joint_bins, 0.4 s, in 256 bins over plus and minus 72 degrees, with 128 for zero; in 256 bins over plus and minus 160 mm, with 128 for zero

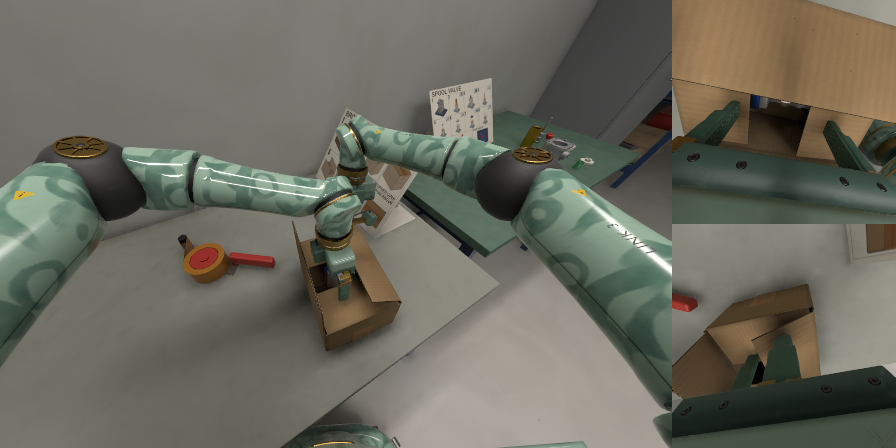R joints 95 8 -97 53 -110 106 -6, 560 -54 156, -21 8 -98, 27 -95 -13, 0. L joints 101 7 -109 94 -112 85 -14, 432 -16 125, -1 0 -100, -96 -27 1, 108. Torso joints 314. Base. Head -3 46. Camera 155 -5 572, 70 -4 -72, -5 -100 0

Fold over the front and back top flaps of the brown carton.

124 126 128 127 127 123 131 0 135 129 132 134 132 133 129 187 128 128 128 128 128 128
